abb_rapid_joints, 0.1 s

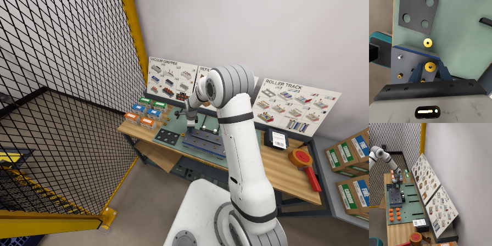R joints -44 43 102 0 35 106, 452 377 881, -1 0 -100, 89 46 0, 41. Torso joints 549. Base. Camera -9 185 1573, 55 28 -79, 46 -89 0
MoveAbsJ [-43.8,43.0,101.9,0.4,35.2,106.3], vmax, fine, tool0;
g_MoveTo 41.2;
Set_torso [548.9];
Set_base [0.0,0.0,0.0];

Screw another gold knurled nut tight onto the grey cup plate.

MoveAbsJ [-45.4,40.9,101.3,0.4,38.0,108.2], vmax, fine, tool0;
Set_base [0.2,0.0,0.0];
